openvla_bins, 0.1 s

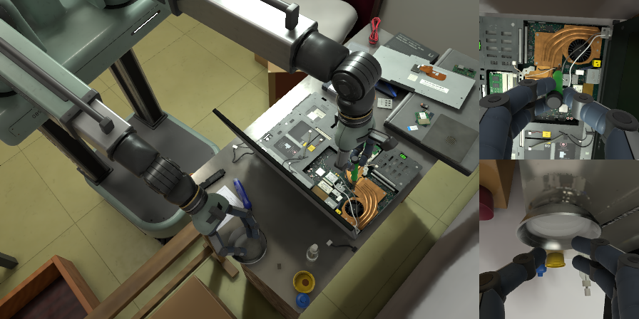R 14 184 795, 68 62 39, 50 -78 38, 26, tips 0 -22 146, 12 21 146, -12 21 147. L 245 5 761, 24 57 79, -72 65 -25, 6, tips 0 11 145, 12 -11 146, -12 -14 146. Camera 828, -10 -48 -87

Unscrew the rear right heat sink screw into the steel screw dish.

128 128 128 128 128 128 53 128 128 128 128 128 128 128 128 128 128 129 128 117 102 93 0 128 128 128 128 128 128 128 128 128
